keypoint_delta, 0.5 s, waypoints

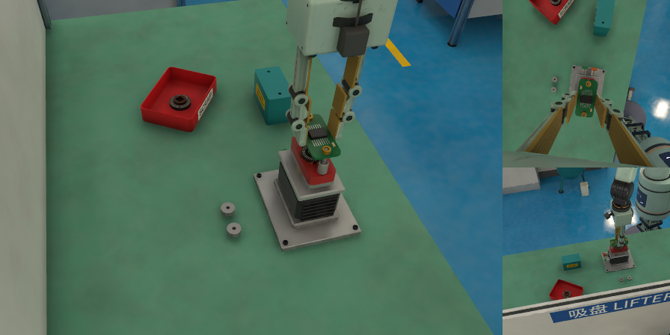R 126 530 594, 0 100 0, 96 0 27, 47. Base. Camera 732, 3 73 68, 100 -3 0

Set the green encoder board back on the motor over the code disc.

R500506500505499502494499499 B500500500
